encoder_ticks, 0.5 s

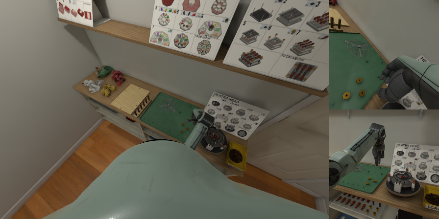R joints 42 5 110 16 -82 -25, 497 -281 1031, -1 0 -100, 97 -26 -1, 24, tips 19 34 149, 31 78 150, 8 78 150, -13 48 79. Torso joints 839. Base. Camera 101 -7 1807, 56 -5 -83, -10 -100 0
2530,2106,3299,2229,1113,1764,24,19,34,149,31,78,150,8,78,150,-13,48,79,839,0,0,2048

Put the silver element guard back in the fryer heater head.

2336,2167,3138,2085,1257,1990,25,19,34,149,31,79,150,8,78,150,-13,48,79,839,0,0,2048
